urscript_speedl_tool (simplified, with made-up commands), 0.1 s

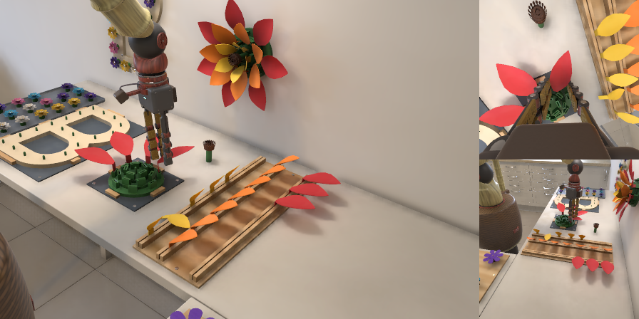R -154 575 978, 10 99 -7, 55 -11 -83, 38. Base. Camera 647, 3 51 86, 100 -6 0

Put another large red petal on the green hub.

speedl(in_tool([0.003, -0.002, 0.015, 0.00, 0.00, 0.00]), a=5)
rq_move(184)
set_base([0.000, 0.000, 0.00])
